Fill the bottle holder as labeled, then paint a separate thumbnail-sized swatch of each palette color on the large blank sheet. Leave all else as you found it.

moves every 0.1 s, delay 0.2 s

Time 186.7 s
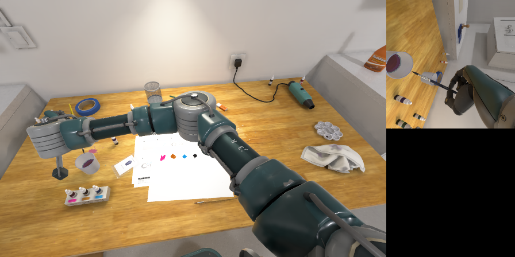C550 R400607344508561579400500509000t518536607i519553608m507544567r490541560l478541554e502571319 E483550

hold
R502500500
hold
hold
hold
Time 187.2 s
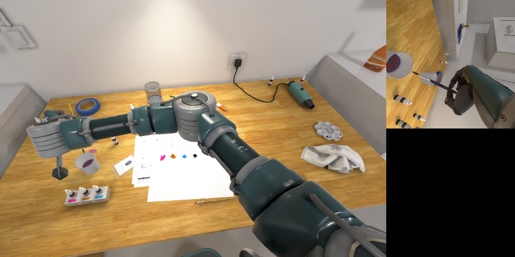C550 R401607344508561579400500509000t518536607i519553608m507544567r490541560l478541554e503571320 E483550

R499506499e498500499
R499514499
R499523494
R499529489e497524492
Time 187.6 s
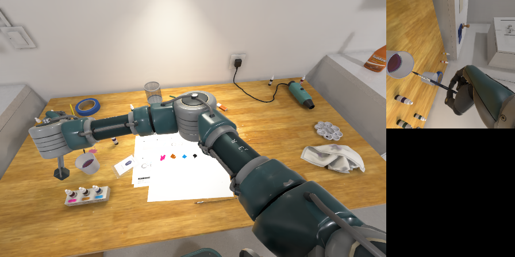C550 R401609344508561579400500509000t518536607i519553608m507544567r490541560l478541554e502572319 E483550

R499530486e497531489
R498527487501500500500
R493520491
R488513495
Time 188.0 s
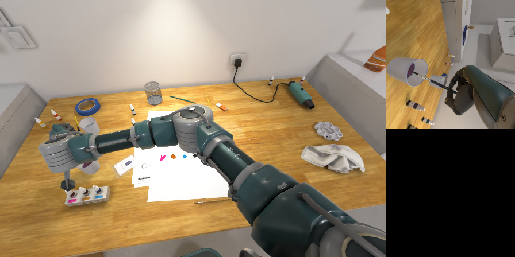C550 R400622339508561579400500509000t518536607i519553608m507544567r490541560l478541554e501582316 E483550

R493506494
R503501492
R514499494
R519499498
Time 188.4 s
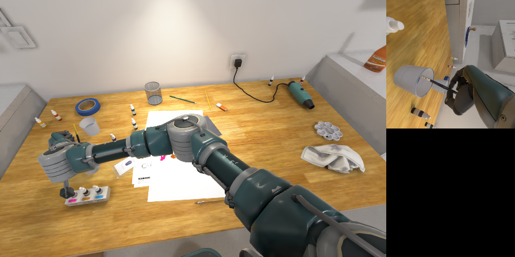C550 R398624337508561579400500509000t518536607i519553608m507544567r490541560l478541554e499584314 E483550

R515500503
R505500506
R492499506
R484499504
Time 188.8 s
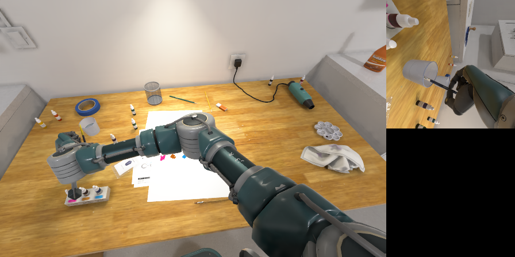C550 R402624339507561579400500509000t518536607i519553608m507544567r490541560l478541554e504584316 E483550

R483499499
R488499494
R500499491
R511500492e508499505
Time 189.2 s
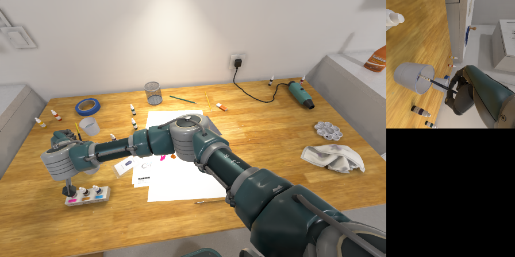C550 R397624338508561579400500509000t518536607i519553608m507544567r490541560l478541554e499584313 E483550

R518500497
R517499501
R508500505
R497500507
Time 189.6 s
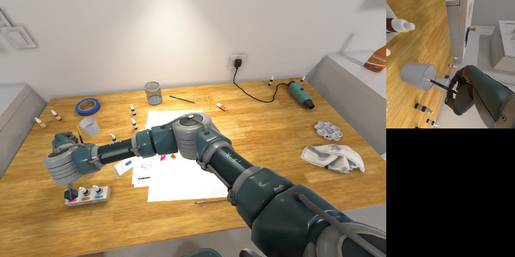C550 R403624338507561579400500509000t518536607i519553608m507544567r490541560l478541554e503584316 E483550

R487500505
R483499501
R486499495
R495499492
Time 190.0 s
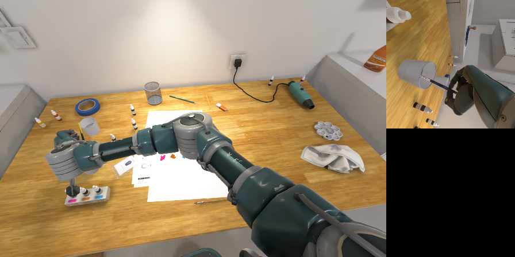C550 R399624340508561579400500509000t518536607i519553608m507544567r490541560l478541554e500584314 E483550

R508499492
R517500494
R518500499
R512500504
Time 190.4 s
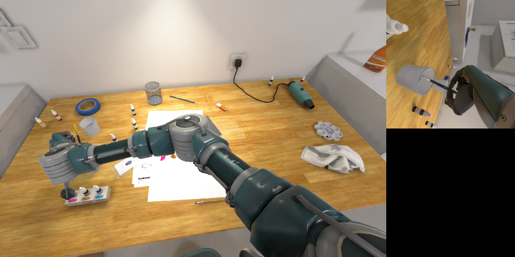C550 R401624337507561579400500509000t518536607i519553608m507544567r490541560l478541554e501584315 E483550

R500499507
R490499506
R483499502
R484500497e484496493
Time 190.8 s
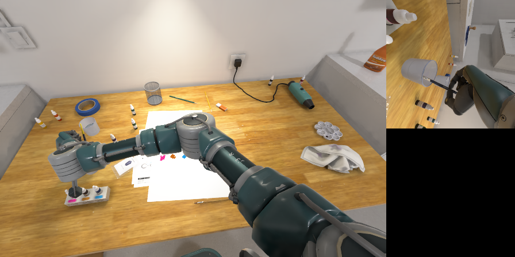C550 R400624340508561579400500509000t518536607i519553608m507544567r490541560l478541554e502584315 E483550

R492500492
R502499491
R509499497
R509498502
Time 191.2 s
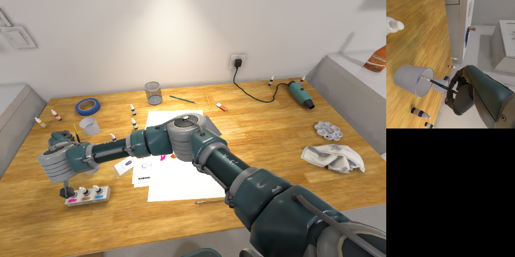C550 R398624337508561579400500509000t518536607i519553608m507544567r490541560l478541554e499583314 E483550

R506499503
hold
hold
hold
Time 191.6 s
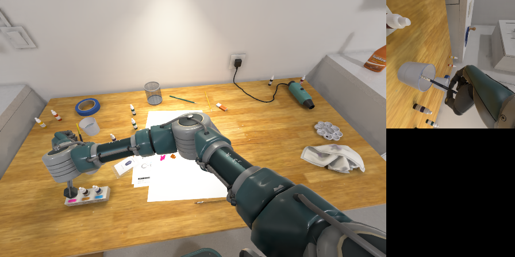C550 R400624338508561579400500509000t518536607i519553608m507544567r490541560l478541554e501584315 E483550

R501490504499500500500
R502481508
R502474511
R502474510
R501473511
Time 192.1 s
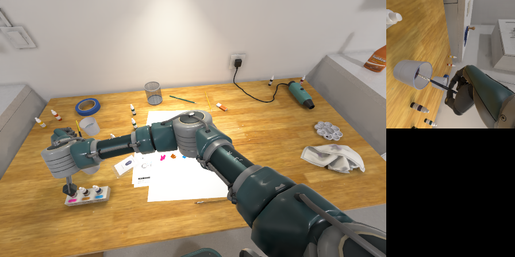C550 R400618341508562578400500509000t518536607i519553608m507544567r490541560l478541554e502581316 E483550

R501474511e502483506
R501477510
R502481507
R501484505
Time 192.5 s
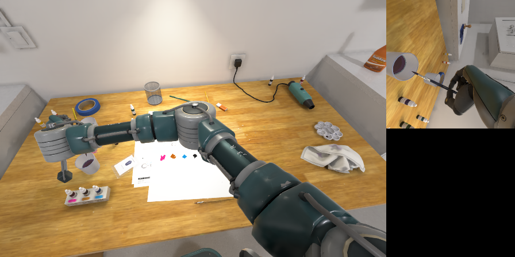C550 R401608346508561579400500509000t518536607i519553608m507544567r490541560l478541554e503574319 E483550

R501485505
R500490503
hold
hold
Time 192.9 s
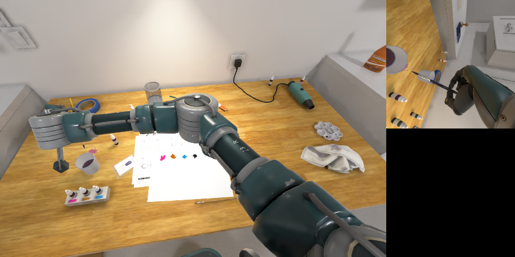C550 R401603348508561579400500509000t518536607i519553608m507544567r490541560l478541554e503572320 E483550

hold
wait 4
B499498500
B498495501
R501500499 B496489502
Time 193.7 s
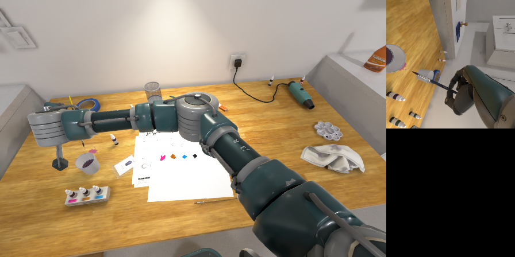C550 R401602348508561579400500509000t518536607i519553608m507544567r490541560l478541554e503572320 E483550

B493483503
B490476504
B488470505
B487465506
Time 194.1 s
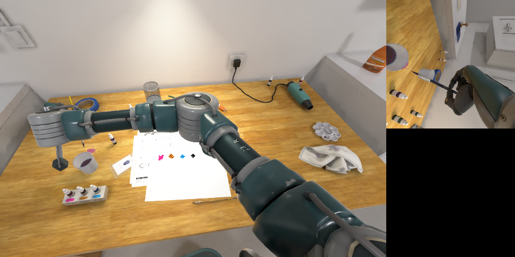C550 R401603348508561578400501509000t518536607i519553608m507544567r490541560l478541554e505572319 E483550

B485460506
B483455507
B480450508
B479446509
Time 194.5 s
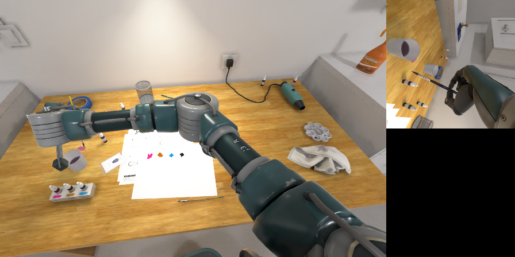C550 R401603348508561579400501509000t518536607i519553608m507544567r490541560l478541554e504572320 E483550

B477442510
B477439511
B475436511
B475434511
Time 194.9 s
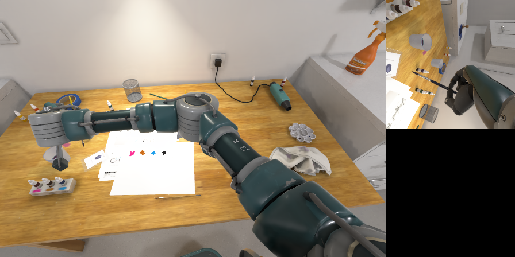C550 R401603348508561579400501509000t518536607i519553608m507544567r490541560l478541554e506572320 E483550

B473432511
B473430512
B473429512
B473429512
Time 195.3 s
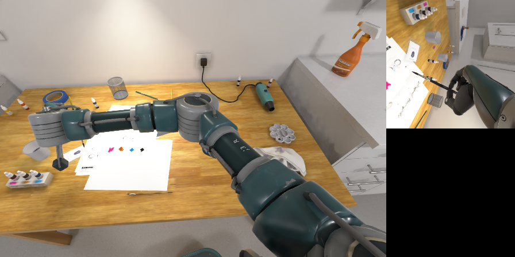C550 R401603348508561579400500509000t518536607i519553608m507544567r490541560l478541554e507572319 E483550

B473430512
B473431512
B474432511
B475434511
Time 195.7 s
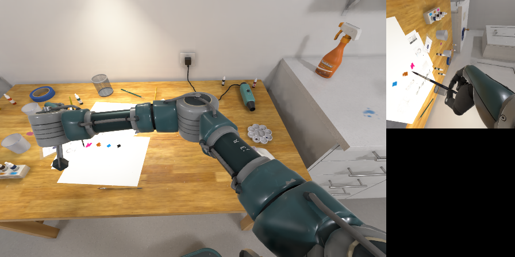C550 R401603348508561579400500509000t518536607i519553608m507544567r490541560l478541554e506572319 E483550

B476436511
B476439510
B477442509
B479446509
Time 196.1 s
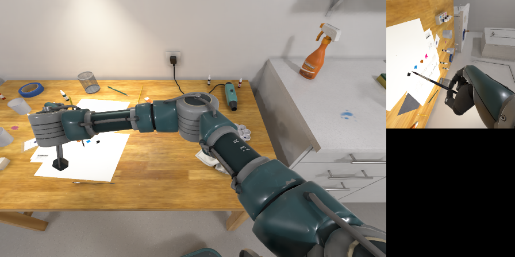C550 R401603348508561579400500509000t518536607i519553608m507544567r490541560l478541554e506572319 E483550

B481451509
R499500499 B483456508
B484461507
B487465506
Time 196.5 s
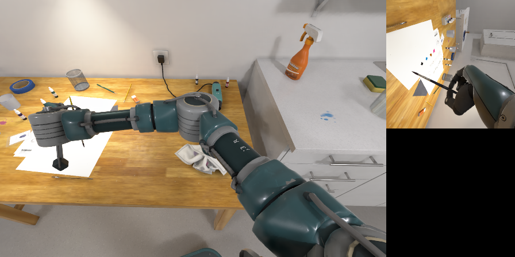C550 R401603348507562578400500509000t518536607i519553608m507544567r490541560l478541554e505572320 E483550

B489471505
B491477504
B493483503
B495489502
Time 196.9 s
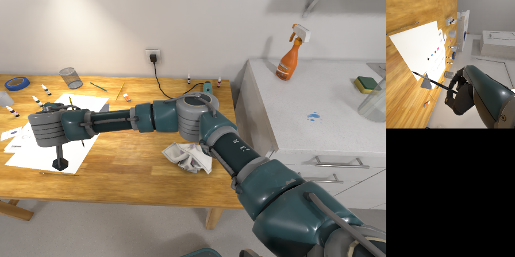C550 R401603348507562578400500509000t518536607i519553608m507544567r490541560l478541554e502572320 E483550

hold
hold
hold
hold
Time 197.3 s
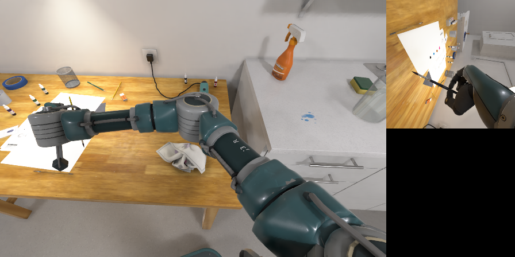C550 R401603348507561579400500509000t518536607i519553608m507544567r490541560l478541554e502572320 E483550

hold
hold
R503501497499498500500
R506503496497496500500
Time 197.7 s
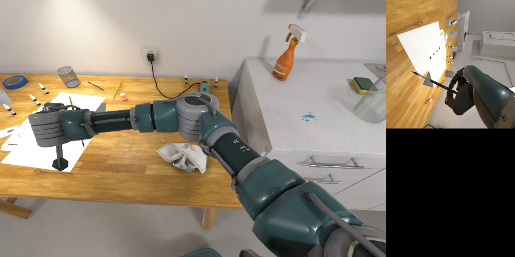C550 R401603348508561578400500509000t518536607i519553608m507544567r490541560l478541554e503572320 E483550

R509504495495495500500
R511505495494494499500
R514507493493491499500
R517509492491489499500
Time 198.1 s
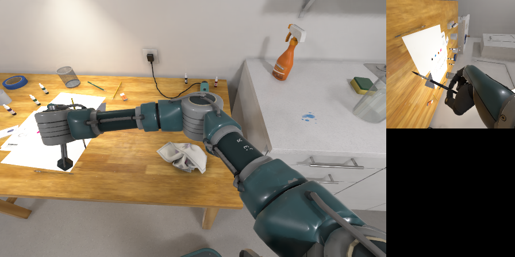C550 R404605346503566575400501503000t518536607i519553608m507544567r490541560l478541554e508573322 E483550

R521510490489487499500
R523511489487486499500
R524513488487485498500t501503498m500500501
R524514488487485498500t501504498
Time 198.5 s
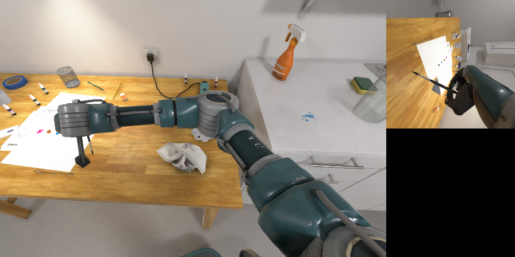C550 R411609342492576565401502485000t518536607i519553608m507544567r490541560l478541554e520574325 E483550

R523514488487485497500m499500500
R523514488487485495500t501505498i500496498m500500499r500501499l500500499
R523513488487484494500m500500498r499501498
R522513488487484493500m500500498l500501498
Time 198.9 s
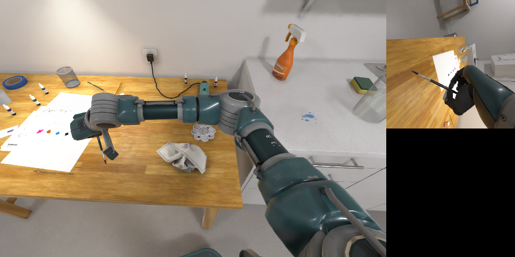C550 R420615337484586548407502464000t518536606i519553608m506544567r490542560l478541554e532574327 E483550

R522514489488485493500m500500498
R522514488489485492500r500500499
R522514488489484492500t501504498
R521514488488484492500
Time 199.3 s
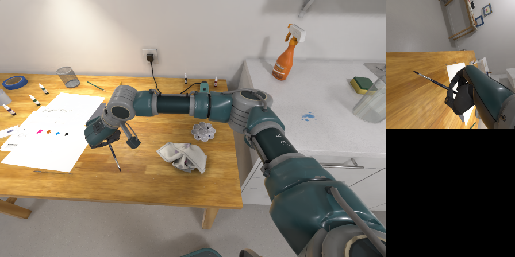C550 R430621332484594529417503445000t518536607i519553608m507544565r490542558l478541552e537575327 E483550

R521515488488485491500
R521514488489485491500
R521514487491485491500
R521515487491485490500
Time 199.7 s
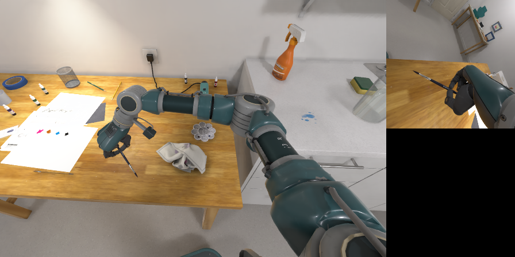C550 R438626328490599513429502429000t518536607i519553608m507544565r490542558l478542552e537579326 E483550

R521515487492484489500t500503498i500497498m500500501r500500501l501499501e488499500
R520515487493484488500m500500502e486500499
R520514488494485488500i501497498e485501499
R520515487494485488500i501496498
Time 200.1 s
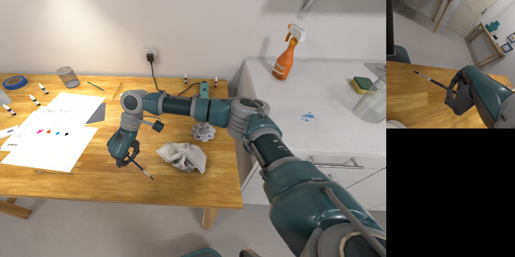C550 R447633323502600500447501415000t518536606i519553608m507544565r490542558l478541553e534579326 E483550

R519515487494485488500
R518518487494486489500t500504498
R513524490496490491500m500500499
R509529493498493494500
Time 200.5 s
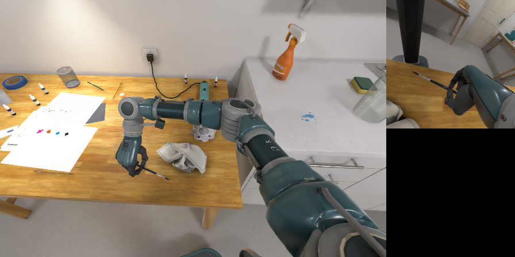C550 R456639318519598494466501406000t518536606i519553608m507544567r490542559l479541553e528582325 E483550

R504526496t500503499i500497499
R501520498500499499500m500500501r500500501l500500501
R500513499i500497498
R500508499m500500502r500499501
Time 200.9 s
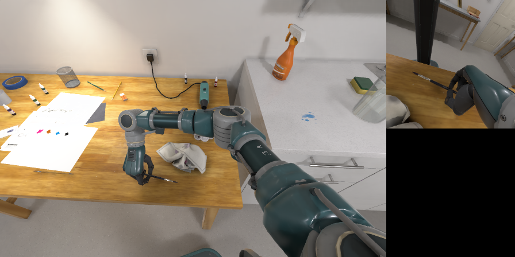C550 R460649316526596493474500403000t518536607i519553609m507544566r490542559l479541553e525586322 E483550

R500504499
hold
hold
hold
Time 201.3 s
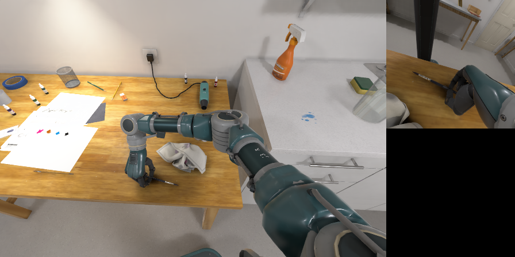C550 R460652316526596493474500403000t518536607i519553608m507544567r490541560l478540554e525588322 E483550

hold
R499499499
R498499499
hold
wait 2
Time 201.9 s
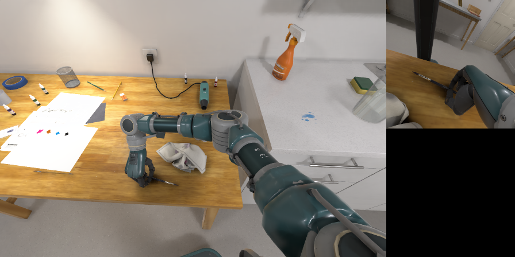C550 R459652316526596493474500403000t518536607i519553608m507544568r490541560l478540554e525588322 E483550

hold
R499502499
R499504499
R499506498
R500506498
R500499499
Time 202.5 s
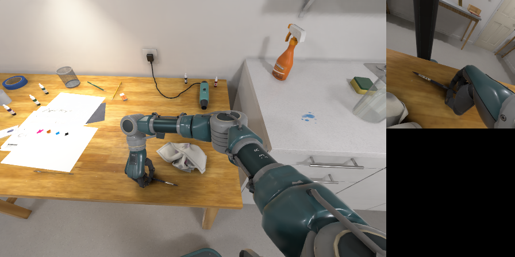C550 R459653316526596493474500403000t518536607i519553608m507544568r490541560l478540554e524588321 E483550

hold
R499499499
hold
hold
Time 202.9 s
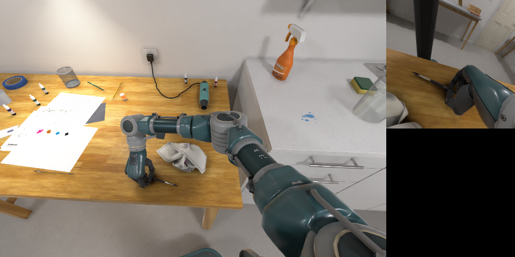C550 R459653316526596493474500403000t518536606i519553608m507544568r490541560l478540554e524588321 E483550

hold
Rl501500501
Rt500501499i500499499
Rt500499500i500501500l500500499
Rl500500499
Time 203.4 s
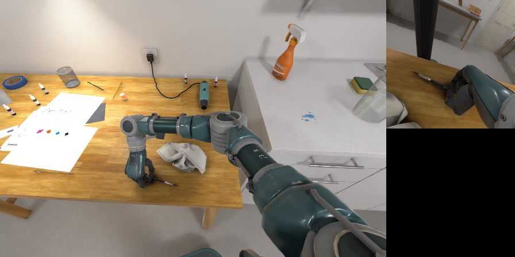C550 R459653316526596493474500403000t518536606i519553608m507544568r490541560l479540555e524588321 E483550

Rt500498500i500502500
Rt500497500i500503500
Rt500495501i499504500
Rt499492501i498511500m500500502r500500502l500500502
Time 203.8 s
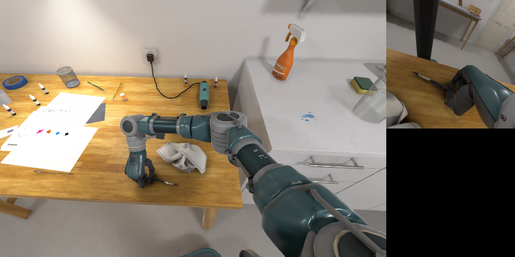C550 R459653316526596493474500403001t518533606i519556608m507544568r490541560l478540554e524588321 E483550

Rt499487500i498515500m500499504r500501503
Rt498488500i498515499m500499505r500500504
Rt499491501r500500502l500500502
Rt500498500m500500502r500500502
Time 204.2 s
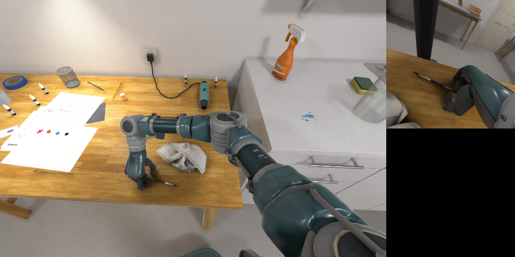C550 R459653316526596493474500403022t516520607i517572608m507543572r490541563l478540556e524588321 E483550

Rr500500502l500500502
Rt500501499m500500501
R500499499r500499501
Rr500499501
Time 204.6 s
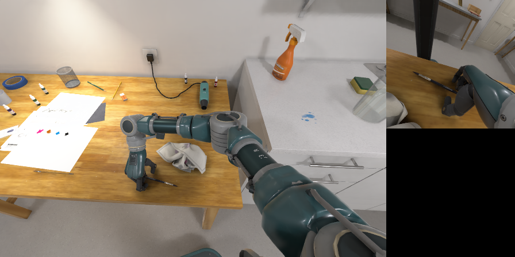C550 R459653316526596493474500403024t516520606i516574607m507543574r490541565l478540558e524588321 E483550

Rl501499501
R499497499
R499494499
R500490499
R500486498l500500501
R502479497
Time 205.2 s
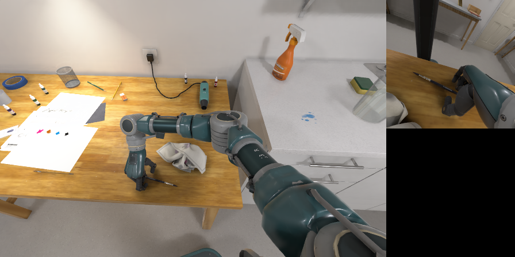C550 R459651316526596493474500403024t516520606i516574607m507543574r490540566l479539559e525587322 E483550

R504473495
R507467493
R510463489e515484508
R511466488499500499500e515484507
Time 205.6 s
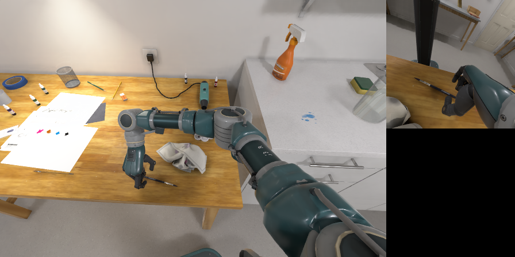C550 R461641314526596493474500403024t516520606i516574607m507543574r490540566l478539560e529584324 E483550

R511471489
R508478491
R507481492
R504488494
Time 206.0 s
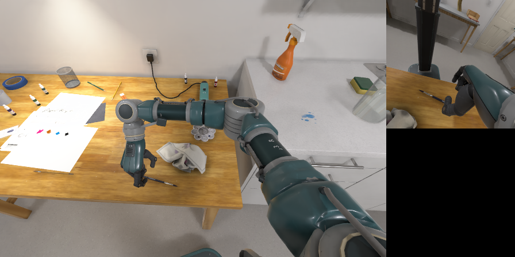C550 R465629310527596493474500403024t516520606i516574607m507543574r490540566l478539560e535578326 E483550

R502495497500500500500
hold
hold
hold
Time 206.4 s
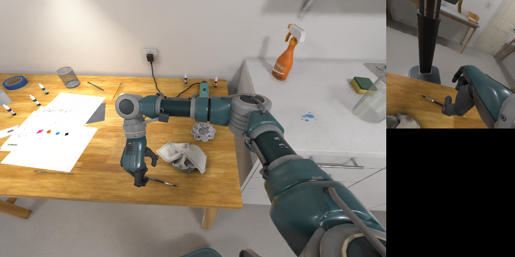C550 R467626309527596493474500403024t516520606i516574607m507543574r490540566l478539560e536578327 E483550

hold
hold
hold
hold
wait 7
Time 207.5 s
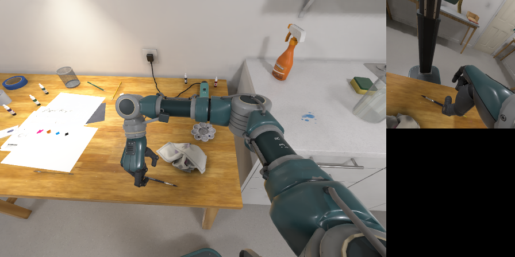C550 R467626309527596493474500403024t516520606i516574607m507543574r490540566l478539560e536578327 E483550

hold
hold
hold
hold
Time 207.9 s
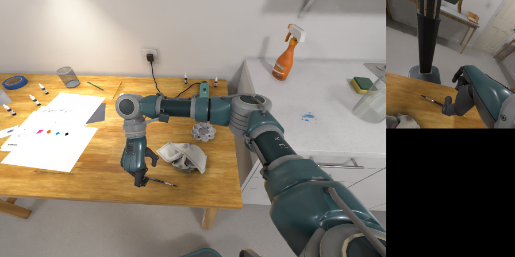C550 R467626309527596493474500403024t516520606i516574607m507543574r490540566l478539560e536578327 E483550

done
